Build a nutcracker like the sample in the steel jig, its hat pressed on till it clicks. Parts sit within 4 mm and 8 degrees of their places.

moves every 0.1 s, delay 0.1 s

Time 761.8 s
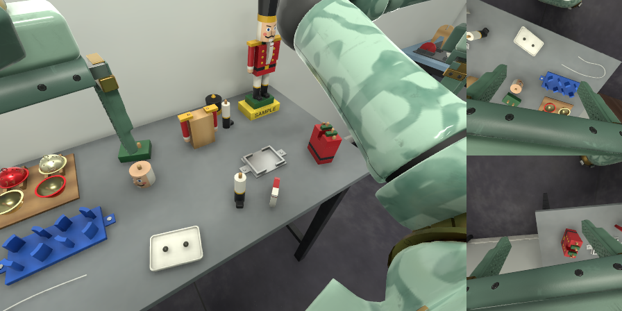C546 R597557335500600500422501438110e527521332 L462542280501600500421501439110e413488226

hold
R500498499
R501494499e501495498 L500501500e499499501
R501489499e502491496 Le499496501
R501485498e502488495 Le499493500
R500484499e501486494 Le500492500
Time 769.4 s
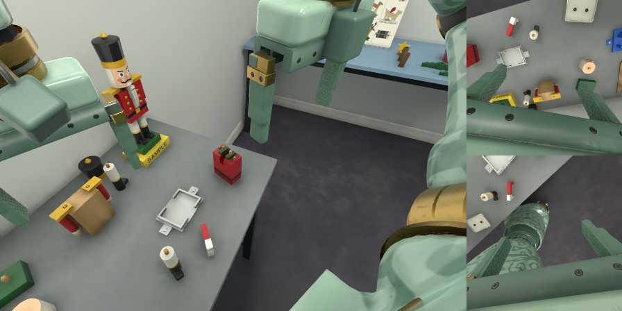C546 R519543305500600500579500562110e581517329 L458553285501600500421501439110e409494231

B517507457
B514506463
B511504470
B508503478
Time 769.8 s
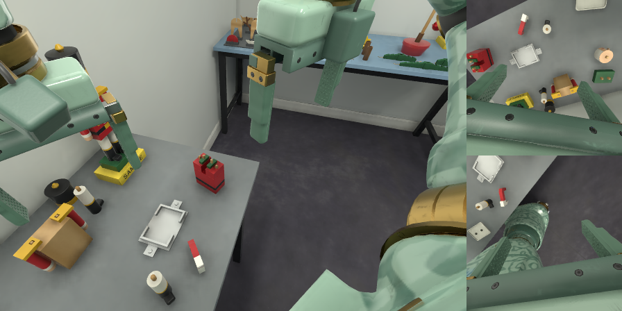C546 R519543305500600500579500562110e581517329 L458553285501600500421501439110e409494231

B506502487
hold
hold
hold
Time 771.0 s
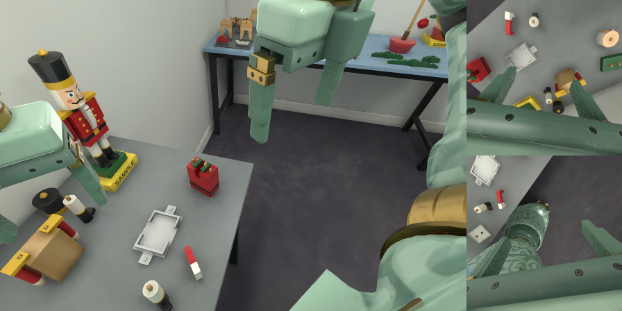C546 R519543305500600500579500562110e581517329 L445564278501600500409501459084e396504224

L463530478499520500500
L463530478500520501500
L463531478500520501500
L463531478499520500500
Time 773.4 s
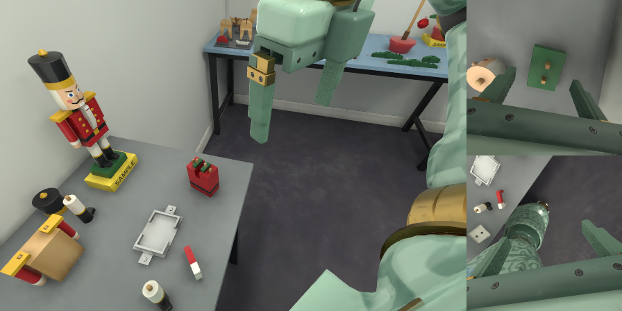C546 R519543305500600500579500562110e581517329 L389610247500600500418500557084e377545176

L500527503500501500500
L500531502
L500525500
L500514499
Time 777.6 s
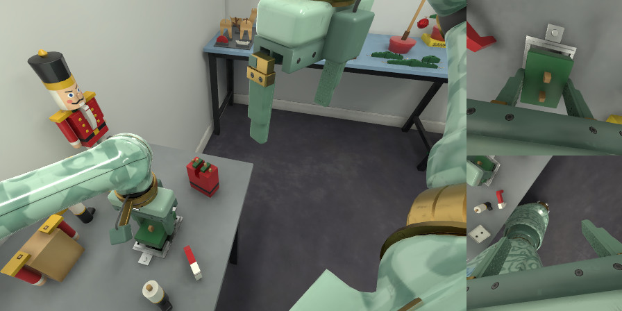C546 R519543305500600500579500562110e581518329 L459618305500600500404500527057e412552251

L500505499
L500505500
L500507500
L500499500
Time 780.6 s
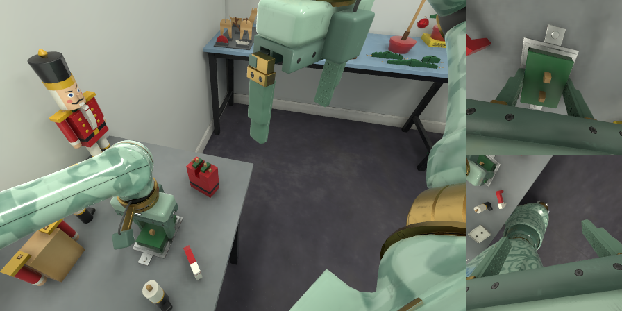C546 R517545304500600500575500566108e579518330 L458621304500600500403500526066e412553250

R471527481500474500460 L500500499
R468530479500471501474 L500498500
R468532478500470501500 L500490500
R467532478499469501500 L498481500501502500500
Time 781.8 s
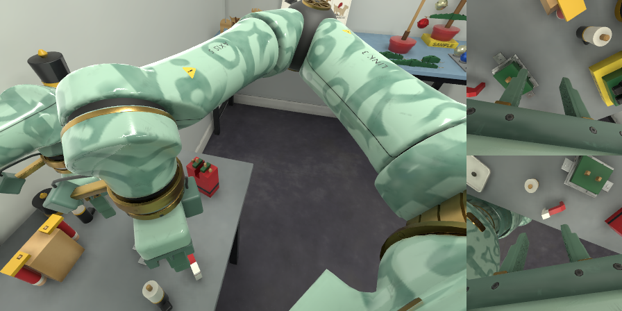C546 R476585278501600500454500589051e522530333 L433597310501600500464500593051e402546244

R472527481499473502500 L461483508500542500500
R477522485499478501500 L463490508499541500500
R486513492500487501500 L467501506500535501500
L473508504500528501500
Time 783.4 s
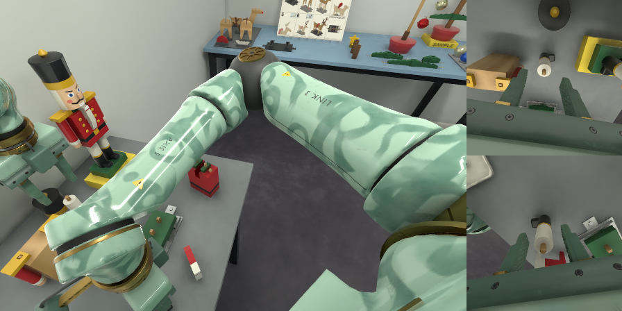C546 R466612272500600500423500563051e509543327 L412595314500600500536500593051e402550243

R501500500
R501499499500500500462
hold
hold
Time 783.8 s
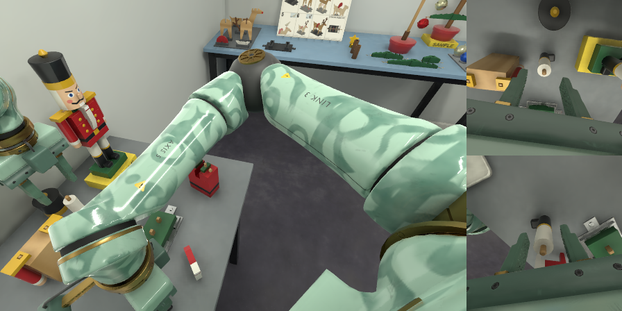C546 R466612272500600500423500564024e510543327 L412595314500600500536500593051e402550243

hold
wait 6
R499488507500497501500
R497476517500494501500
R494472528500491500500 L501499500
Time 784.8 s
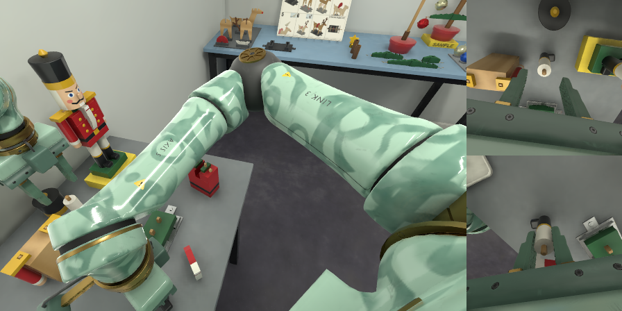C546 R465608274499600500421500561024e512539329 L412595314500600500536500593051e402549243

R492474536500488500500
R491477541500486500500
R491481544500486500500
R490489545500486501500
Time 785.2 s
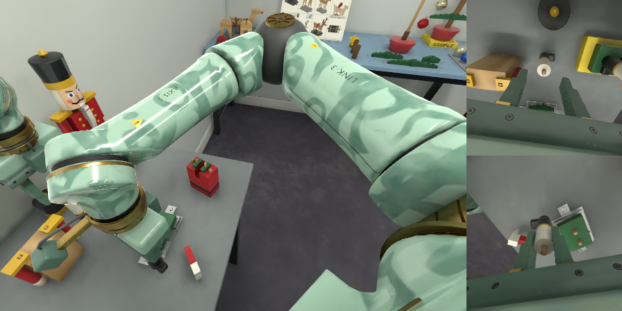C546 R462598290500600500411500546024e521530333 L413595314500600500536500593051e402550243

R490497543500486501500
R492504536501488501500
R495507525501491501500
R498505513
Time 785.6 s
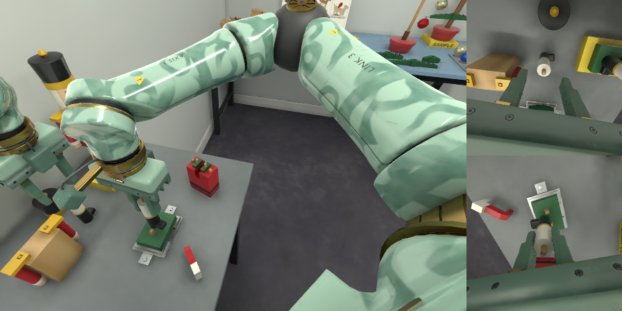C546 R458597307499600499404500529024e525529334 L413595314500600500536500593051e402550243

R499501504
R500500500
hold
hold
hold
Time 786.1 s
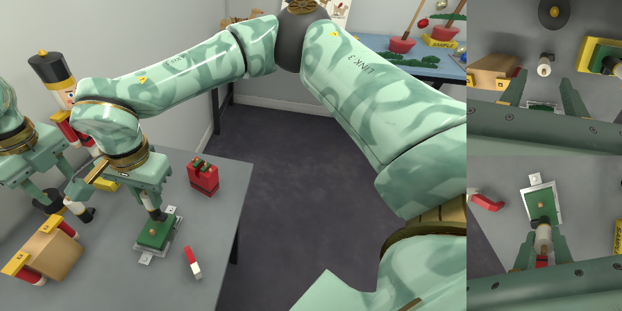C546 R458598309499600500404499526024e525529334 L412595314500600500536500593051e402549243

R500499499500499500500
R501500499500498500500
R501502500
R501504500500499500500
R500505499
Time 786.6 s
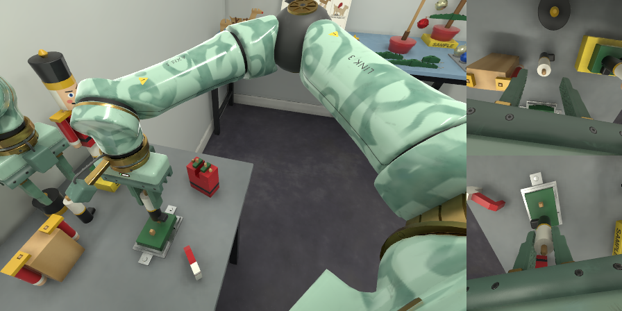C546 R458599309499600500403499525024e525530334 L413595314500600500536500593051e402549243

R500506499
R501506499
R501505500
R500505500
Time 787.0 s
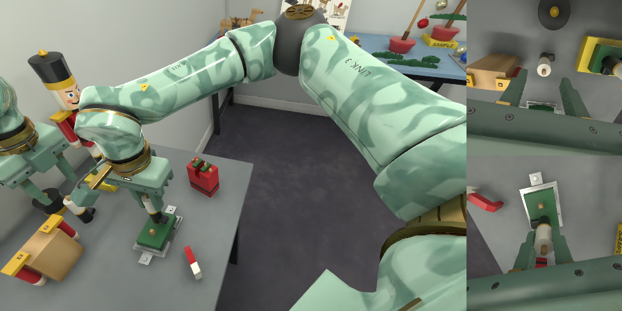C546 R458601309499600500403499524024e525531334 L413595314500600500536500593051e402549243

R500505500
R500505499
R500505499
R501505499
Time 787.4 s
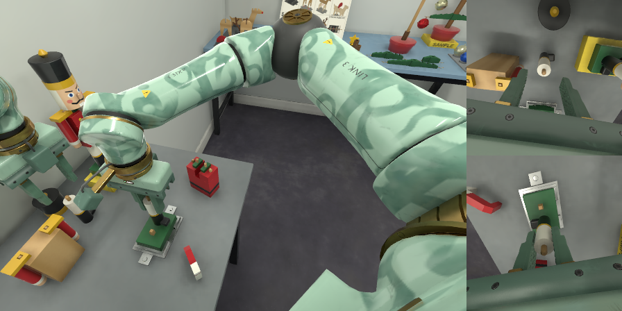C546 R458604309499600500403499524024e524533334 L413595314500600500536500593051e402549243

R501505500
R501506500
R500500500
hold
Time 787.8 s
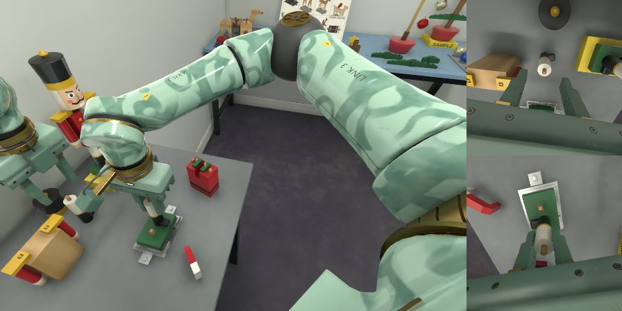C546 R458604309499600500403499524024e524533334 L412595314500600500536500593051e402550243

hold
hold
hold
hold
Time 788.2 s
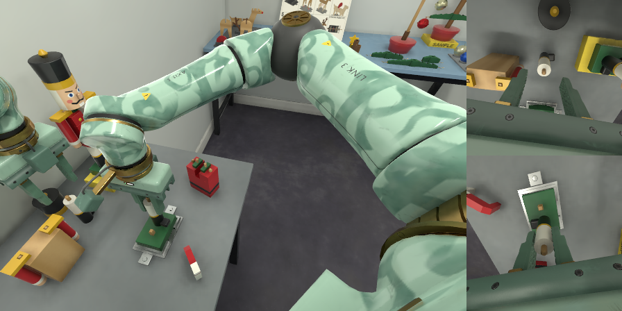C546 R458604309499600500403499524024e524533334 L413595314500600500536500593051e402549243

R501500499500500500523 L501511500
L503523499
L503530499
R500497500 L501530500
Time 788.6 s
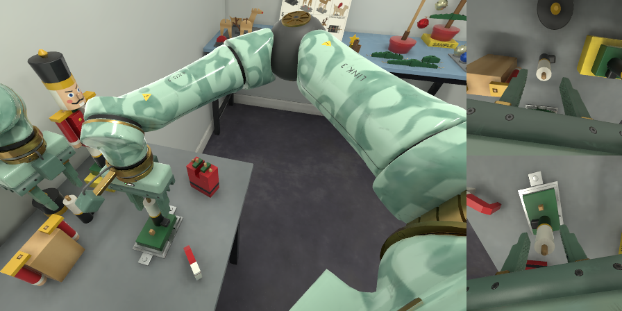C546 R458605309499600500403499524047e524533334 L413603314500600500536500593051e403554243

R500486500 L500525500
R500475500 L501519499
R501470500 L501510499
R503470500 L501503499501500500462
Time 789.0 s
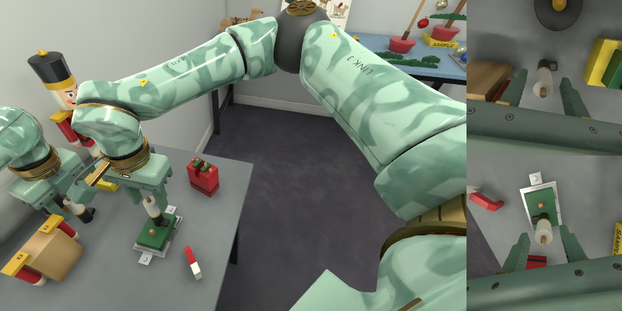C546 R458596309499600500403499524047e525528334 L413612314500600500536500593051e404559242

R513473502
R525477505 L500500500500500500500
R536483508
R542488509500500499500
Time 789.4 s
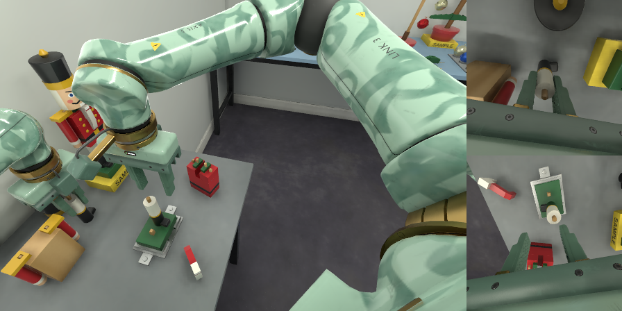C546 R468586311499600500403499524047e536522336 L413612314500600500536500593023e404560242

R545494509
R546497510 L500499499
R546500510
R544501509
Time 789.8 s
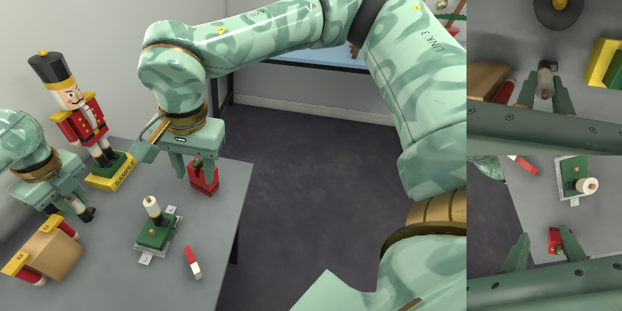C546 R487584315499600500403499524047e556521336 L413612314500600500536500593023e404560242

R536506507
R525509505
R513508502
R505503501
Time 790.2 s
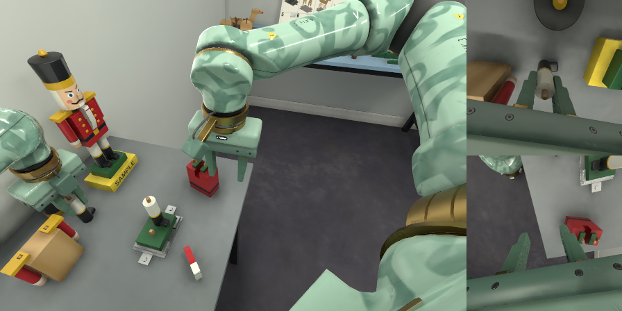C546 R498587317500600499403500524047e568524335 L413612314500600500536500593023e404560242

hold
hold
L506486498500505500500
L512471496500512500500
L519461494500521500500
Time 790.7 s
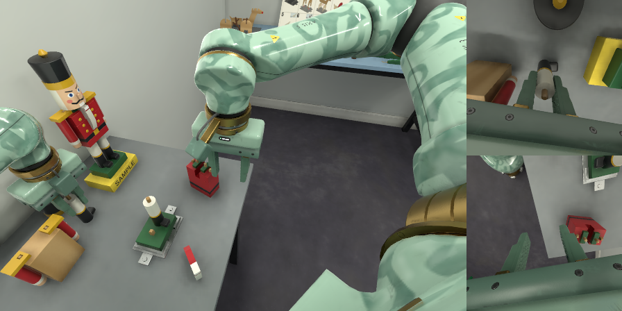C546 R498587317500600499403500524047e568524335 L415608314500600500541500591023e403557242

L525460492499528500500
L531462490499534500500
L535465489499538499500
L537471488499541499500
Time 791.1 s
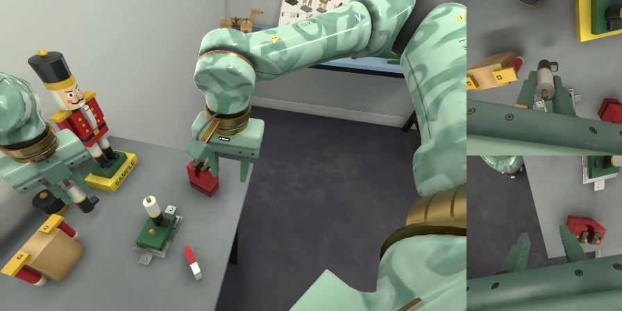C546 R498587317500600499403500524047e568524335 L426592310499600501575500566023e402550243

L539475488499543499500
L539478488499542500500
L538481488499542500500
L537493488499541500500
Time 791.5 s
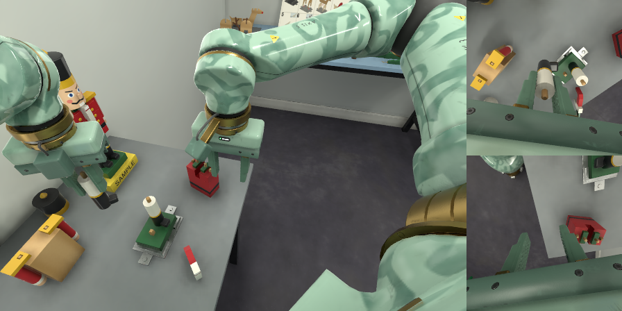C546 R498587317500600499403500524047e568524335 L442581305499600500600501509023e405546246

L535508489499539499500e511511507
L527526491499530499500
L518538494500520500500
L512538496500512500500
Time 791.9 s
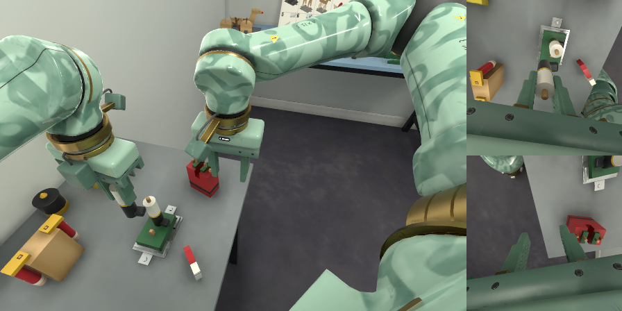C546 R498588317500600500403500524047e568524335 L455588300500600500591500460023e410556248

L508530497500507500500
L504516498500503500500
L501505499
hold
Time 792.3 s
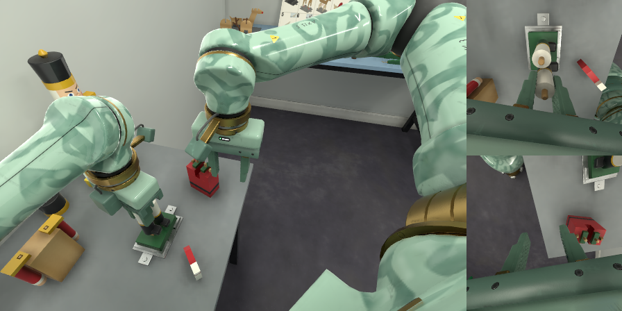C546 R498587317500600500403500524047e568524335 L458598300500600500587500451023e412563247

hold
hold
hold
L499499499
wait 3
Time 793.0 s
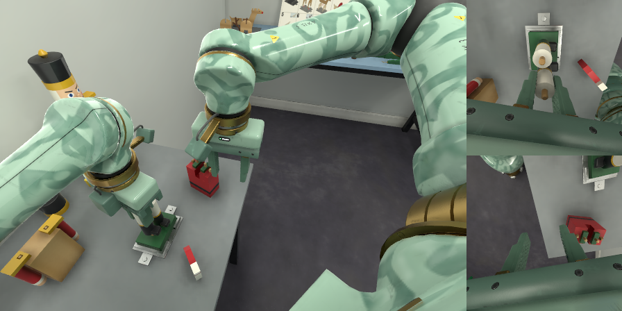C546 R498588317500600500403500524047e568524335 L457598300500600500587500451023e412563247

L500500500
L500502502
L500504503501499500500
L501505502
L501505500
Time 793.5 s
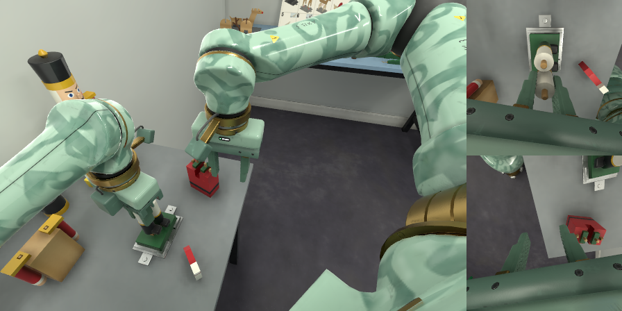C546 R498588317500600500403500524047e568524335 L457600301500600500588500452023e412565247

L500505499
L500505499
L501505499
L501505500
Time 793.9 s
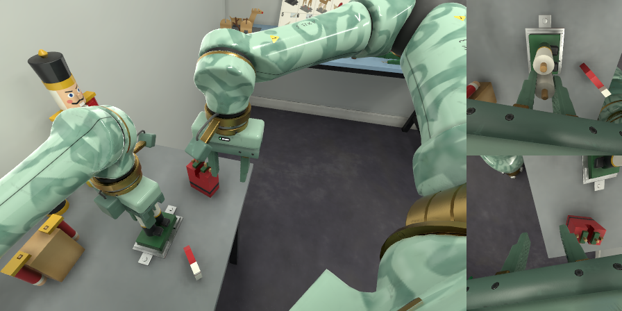C546 R498588317500600500403500524047e568524335 L457602300500600501588500452023e413567246

L500505500
L500505499
L500505499
L500505499
